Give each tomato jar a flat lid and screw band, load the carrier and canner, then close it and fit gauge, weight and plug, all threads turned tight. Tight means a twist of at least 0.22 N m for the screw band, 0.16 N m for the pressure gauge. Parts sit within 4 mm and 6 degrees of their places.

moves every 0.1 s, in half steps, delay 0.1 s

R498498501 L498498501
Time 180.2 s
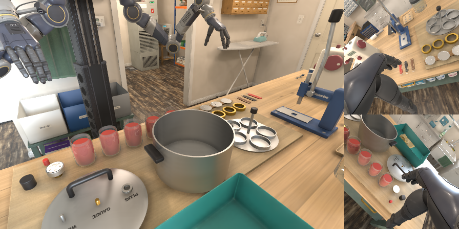C531 R403544382500600500576500435096t515488623i521606624m504606625r487607622l472604602e332547420 L561544509500600500424500565096t515512623i521394624m504394625r487393622l472396602e504551560

B504500496
B513501487
B525502476
B536502465
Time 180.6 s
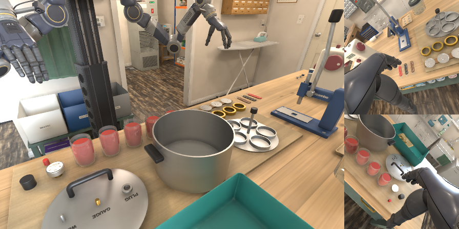C531 R401543379500600500572500431096t515488623i521606624m504606625r487607622l472604602e333547419 L565543497500600499428501569096t515512623i521394624m504394625r487393622l472396602e511551552

R508504494 B545502457
L506504494 B550502452
B550502451
B547502454
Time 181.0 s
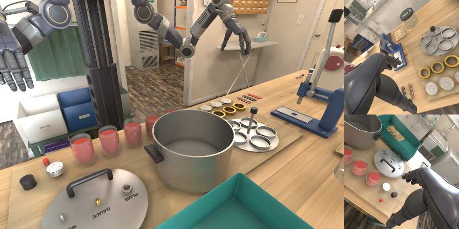C531 R399544364500600500562501421096t515488623i521606624m504606625r487607622l472604602e336547416 L579545457499600500438500579096t515512623i521394624m504394625r487393622l472396602e530551523

B541502460
B532502469
B520501480
B508500492
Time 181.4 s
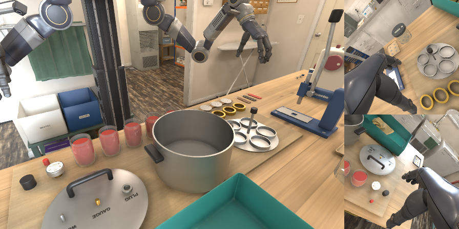C531 R396544357500600500555500417096t515488623i521606624m504606625r487607622l472604602e338547414 L582545436500600500445500584096t515512623i521394624m504394625r487393622l472396602e542551501

hold
hold
hold
hold
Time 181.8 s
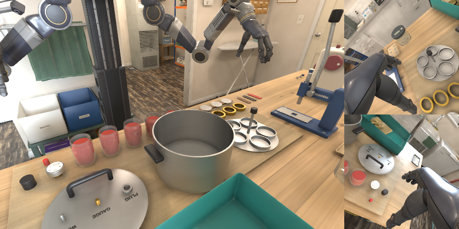C531 R394544358500600500555500417096t515488623i521606624m504606625r487607622l472604602e338547414 L581544437500600499445501584096t515512623i521394624m504394625r487393622l472396602e542551500

hold
hold
hold
hold
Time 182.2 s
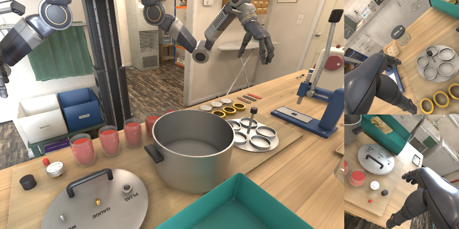C531 R395544357500600500555500417096t515488623i521606624m504606625r487607622l472604602e338547413 L582544436500600500445500584096t515512623i521394624m504394625r487393622l472396602e542551500

hold
hold
R500508500e501508497 L500508500e502508499
R500522500e501522497 L500522500e502522499
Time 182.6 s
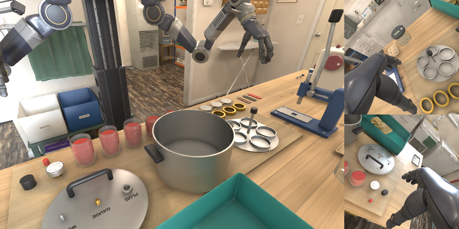C531 R395545357500600500555500417096t515488623i521606624m504606625r487607622l472604602e338548413 L582545436500600500445500584096t515512623i521394624m504394625r487393622l472396602e542552500

R499536503e502536499 L498536501e499536498
R499548503e502546503 L499548503e496546501
R498550501e503548505 L499550503e496548501
R498542501e503542501 L499542503e498542501
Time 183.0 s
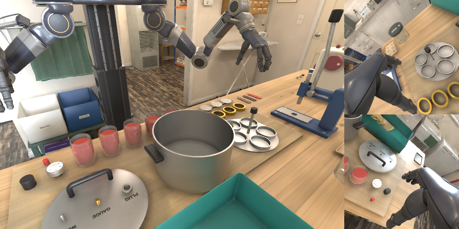C531 R395555357500600500555500417096t515488623i521606624m504606625r487607622l472604602e338558414 L582555436500600500445500584096t515512623i521394624m504394625r487393622l472396602e541561500

R499538503e502540499 L498538501e500540500
R499538503e499538498 L498536501e502538499
R498538501e499538498 L498538501e502540499
R498538501e501540497 L498540501e500540500
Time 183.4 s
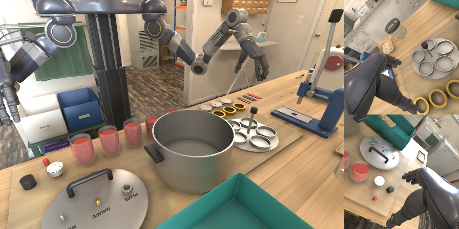C531 R395563357500600500555500417096t515488623i521606624m504606625r487607622l472604602e338566414 L582564436500600500445500584096t515512623i521394624m504394625r487393622l472396602e541570500

R499536503e499538496 L499536503e502538499
R499526503e496528491 L499524503e507532496
L498510501
hold
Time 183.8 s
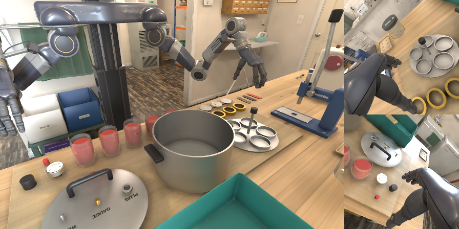C531 R395569357500600500555500417096t515488623i521606624m504606625r487607622l472604602e338572413 L582569436500600500445500584096t515512623i521394624m504394625r487393622l472396602e542577500

hold
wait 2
L499500503
Lr500502500
Li501500500m501500500r500520501l501508504
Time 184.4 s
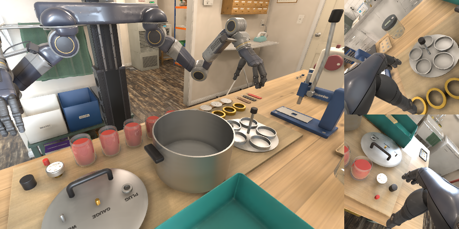C531 R395569357500600500555500417096t515488623i521606624m504606625r487607622l472604602e338572413 L582569436500600500445500584096t515512623i521394624m504394625r487394622l472396602e542576500

Li502500500r501551487l503537506
Li502500500m502500500r502562457l507561486
Lr502541448l506553460
Lr502515463l504526456
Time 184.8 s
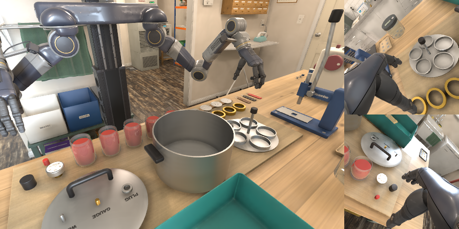C531 R395569357500600500555500417096t515488623i521606624m504606625r487607622l472604602e338572413 L582569436500600500445500584096t515512623i523394624m506394625r489459583l478457589e542576500

Lr501501487l500504474
Ll500500492
Lr500499496l501500495
Rr500499500 Ll501499496
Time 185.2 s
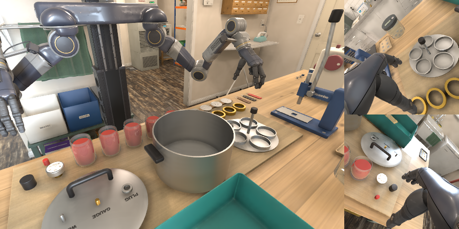C531 R395569357500600500555500417096t515488623i521606624m504606625r487607622l472604602e338572413 L582569436500600500445500584096t515512623i523394624m506394625r490460569l479462563e542576500

Ri501500500m501500500r500480501l501492504 Lr500500498l500499497
Ri502500500m502500500r501448487l503463506 Lr500500499
Ri502500500r502438457l507439486
Rr502459447l506447460
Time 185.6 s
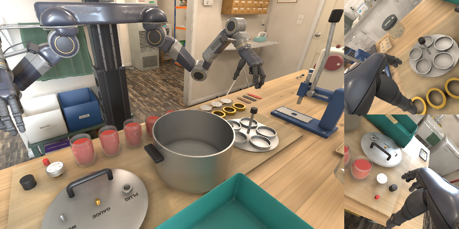C531 R395569357500600500555500417096t515488623i523605624m506606625r488554606l475564607e338572413 L582569436500600500445500584096t515512623i523394624m506394625r490460566l479461560e542576500

Rl504474456
Rr501499488l500496474
Rr500500498l500500492
R503500505r500500498l501500498 L493498500502500499500t500496501i500507501m500504500
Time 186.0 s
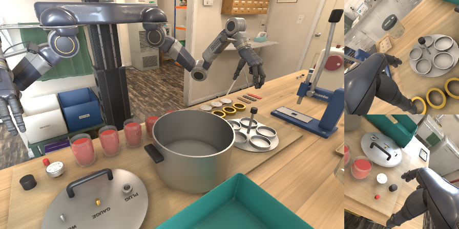C531 R395569357500600500555500417096t515488623i523606624m506606625r490540570l478538564e338572413 L582569436500600500445500584096t515512623i523394624m506394625r490460566l479461560e542576500

R527502516500498500500r500501497l500501497 L464492490507498496500t500488501i500515501m500512500
R556506530500496500500t500504501i500493501m500496500r500500497l500501496 L432484478514496493500i501514501m500512500
R583508541500494500500t500512501i500485501m500488500 L405478465522496490500t500488500i501505500m500512500e521468474
R597510548500492500500m500488500 L389476459527496489500t500495500i500504500m500505500e540432478
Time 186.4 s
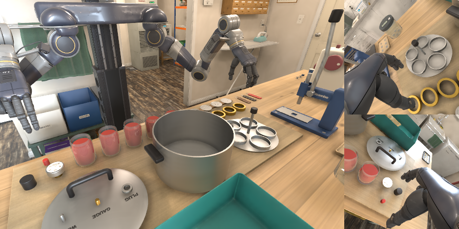C531 R407570363500600500557500418092t515493624i523597626m506601625r490540566l478539560e341573408 L569566432505599510443495582076t515499624i524409626m506407625r490460566l479461560e544573496

R605510553500492500500t500508500i501496500m500489500e530478437 L381476459529496493500t500495500m500505500e554396473
R606508554500492500500t500505500i501498500m500495500e528458426 L381476459528494496500t500491500i500504500m500503500r500500499l500500499e559354466
R605508553499492498500t500505501i500497500m500499500e548458420 L392478464528494498500t500498500i500501500m500502500r499500500l501500500e543338457
R605510553501492497500t500512501i499493500m500496500r500500498l501500498e574470420 L405486472523498502500r500500501e519356453
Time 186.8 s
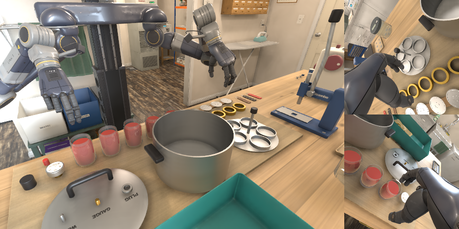C531 R430573374499600500562500422073t515502624i524590625m506591625r490540566l478539560e349565393 L544562423509595531440480578065t515492624i524413626m506412625r490460566l479461559e555545489

R605510553502492499500t500501500i499500500m501499500r501500500l501500500 L422516492504514502500i500499500r500500501e509418499
R605508553500492500500i500502500r500500501 L438550512483532504500e511472563
R607508556499492498500m500501500r500500501l500500501 L443572526475544509500e508520591
R608508558499492498500 L439578531473550513500
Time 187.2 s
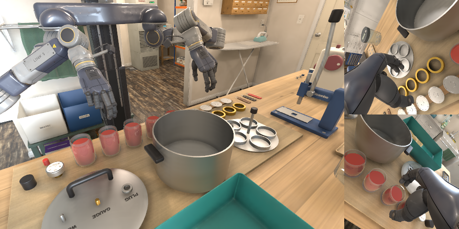C531 R453575385500600500567500426071t515504625i523590625m507590625r490540566l479539559e372560376 L529571424514596524457484589068t515494624i524412626m506412625r490460566l479461560e556536497

R606510554500492500500 L437578528473550518500
R604510551500492500500 L439576524477548520500
R604510551501492497500e616484497 L446576519483544521500
R604508551501492497500e610482506 L457574514486536519500
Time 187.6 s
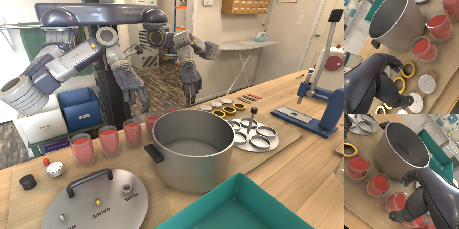C531 R477577396499600500571501430072t515504624i523590625m506590625r490540566l479539560e400556372 L516588428505600504493496600068t515494624i524412626m506412625r490460566l479461560e550557518

R599508552499492498500e605484514 L472562509491520511500
R593510549499492498500e593488520 L489546505
R573510538e569494521 L497524502
R550510524502496499500e544498516 L497508499500500500500e494510499
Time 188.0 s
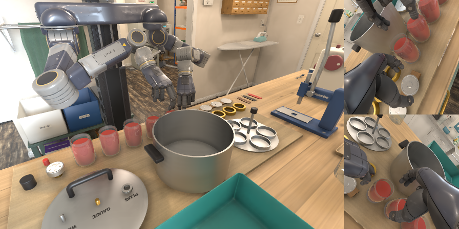C531 R497580406499600500574500433072t515504624i523590625m506590625r490540566l479539560e420553376 L513598429500600500502500600068t515494624i524412626m506412625r490460566l479461560e544565525

R523506513 L497500499e498508497
hold
R496498501499500498500
hold
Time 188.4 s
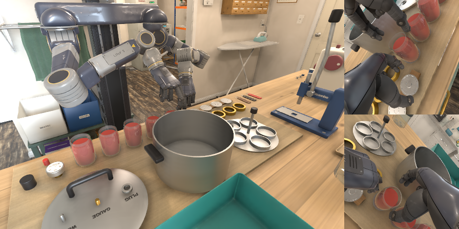C531 R501580408500600500575500434072t515504624i523590625m506590625r490540566l479539560e423553377 L513598429500600500502500600068t515494624i524412626m506412625r490460566l479461560e544566525

hold
R497500499
hold
R494500499
L496498501
hold
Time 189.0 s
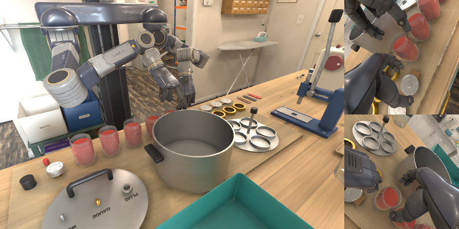C531 R500581407500600500575500434072t515504624i523590625m506590625r490540566l479539560e423553377 L513598429500600500502500600068t515494624i524412626m506412625r490460566l479461560e544566525

hold
R498498501
R493480497501500497500t500496500i500504500m500504500 L501506502
R482450491503500493500 L508520502
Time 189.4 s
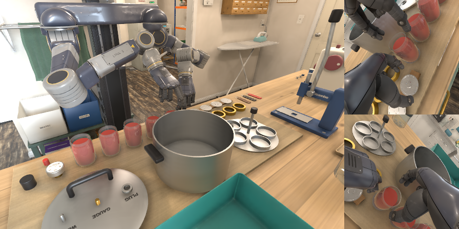C531 R500579407501600500575500434073t515503624i523591626m506591625r490540566l479539560e422553376 L513599429500600500502500600068t515494624i524412626m506412625r490460566l479461560e543566526

R457444471509498484500 L507530500
R426464446516496470500e365544477 L503530501
R402482428523496463500e313580500 L497524499t500494500i500507500m500508500
R392488425527496461500e304600542 L494518499i500510500m500510500
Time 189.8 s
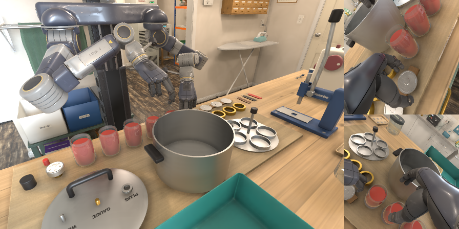C531 R487571397520597512576492436079t515500624i523594625m506594625r490540566l479539560e397561374 L515605429500600500502500600065t515493624i524413626m506413625r490460566l479461560e541569528

R394488424529496461500e323602580 L496512501i500504500m500505500
R396488423533496463500 L499506503t500495500i500504500m500504500
R396488420534498465500 Lt500497500i500501500m500501500r500500499
R395490418535498467500 Lt500498500m500502500r500500498l500500498
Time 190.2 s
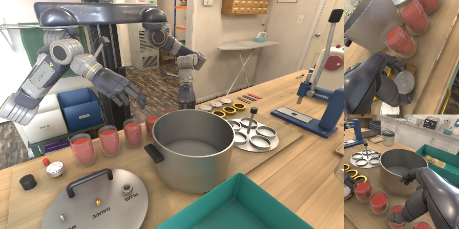C531 R465568381545582534574486435079t515500624i523594625m506594625r490540566l479539560e365582395 L514607429500600500502500600055t515489624i524419626m506419625r490460566l479461560e540570528

R395492418538496470500 Lr500500497
R396492420543494474500 Ll500500498
R398492423544494476500e480492506 L501490502r500499498
R402492426543494478500e481478489 L501462502
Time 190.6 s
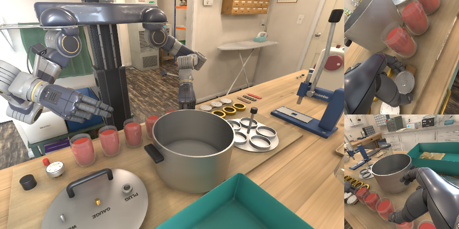C531 R443565364559556558574491433079t515500624i523594625m506594625r490540566l479539560e360586404 L514606429500600500502500600055t515489624i524419626m506419626r490460563l479461557e540569528

R412492433539496483500e486474478 L498432501
R432492449531496489500 L496408498
R455494468520498494500 L491400487501498502500e546446443
R479498487511498498500 L480410463501496502500e549440412
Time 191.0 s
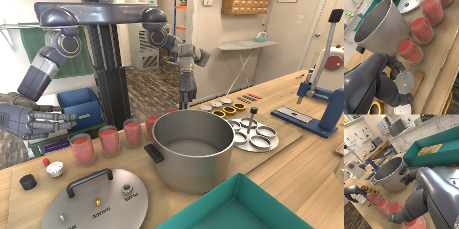C531 R427563353562535570575499434079t515500624i523594625m506594625r490540566l479539560e357582400 L513588428500600500501500600055t515489624i524419626m506419626r490459563l479461557e548561521

L467432440500494500500e540448384
L457464425499490498500e526462372
L456492423500490500500e509478384
L464504440500494500500e498490415
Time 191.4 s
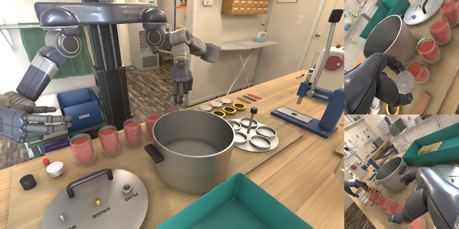C531 R427563352562533571575500434079t515500624i523594625m506594625r490540566l479539560e357581400 L505579412500600501495499600055t515489624i524419626m506419626r490459563l479461557e554552495

L478506464499496498500
L491504487
hold
L501500504498500501500
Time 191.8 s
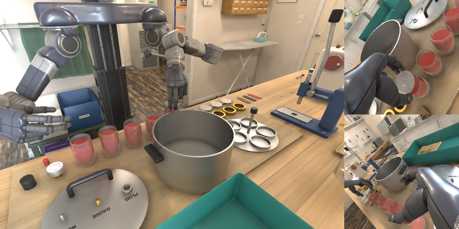C531 R427563352562533571575500434079t515500624i523594625m506594625r490540566l479539560e357581400 L502580407501600501494499600055t515489624i524419626m506419626r490459563l479461557e553551488

R501498502
hold
hold
R502498503 L502500503
hold
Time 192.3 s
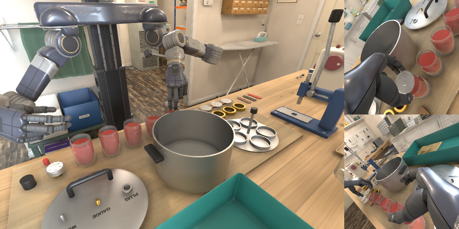C531 R427563352562533571575500434079t515500624i523594625m506594625r490540566l479539560e357581400 L502580407500600500494500600055t515489624i524419626m506419626r490459563l479461557e553552489

hold
R501498504
hold
L499500503
L497512502
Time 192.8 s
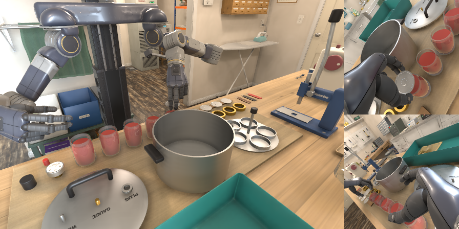C531 R427563352562534571575500434079t515500624i523594625m506594625r490540566l479539560e357581400 L502580407500600500494500600055t515489624i524419626m506419626r490459563l479461557e553552489

L494526502
L495528503
L498522504t500497500i500502500l500500499
L499512503t500499500i500501500m500501500
